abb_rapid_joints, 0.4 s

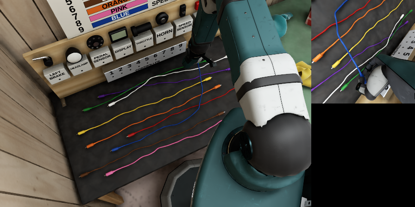R joints 60 75 91 -7 -107, 297 -486 92, -27 -68 -68, 66 38 -65, 1, tips 18 35 106, 18 57 108, 6 45 63. Torso joints 935. Base. Camera 188 181 990, 21 -39 -90, -92 -39 -4
MoveAbsJ [60.1,75.4,90.5,-6.8,-107.0], vmax, fine, tool0;
g_MoveTo 1.3;
Set_thumb [18.3,34.6,106.3];
Set_index [18.5,57.1,107.8];
Set_middle [6.4,44.6,62.7];
Set_torso [935.0];
Set_base [0.0,0.0,0.0];

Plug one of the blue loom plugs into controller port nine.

MoveAbsJ [56.2,80.3,77.4,5.4,-116.7], vmax, fine, tool0;
g_MoveTo 0.0;
Set_thumb [19.3,54.5,94.3];
Set_index [22.4,38.1,94.8];
Set_middle [6.4,44.7,62.8];
Set_base [0.1,0.0,0.0];
